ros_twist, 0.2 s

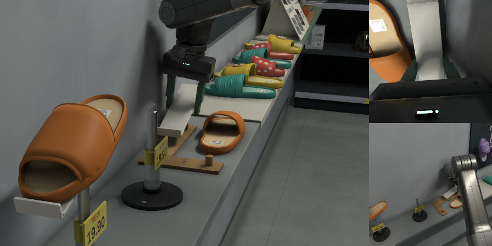R 317 -666 64, 6 -11 -99, 75 -65 12, 55. Camera 900 554 464, -41 -86 -31, -90 43 2

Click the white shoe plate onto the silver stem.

twist: {linear: {x: 0.000, y: 0.000, z: 0.000}, angular: {x: 0.02, y: 0.01, z: 0.00}}
gripper: {position: 0.045}
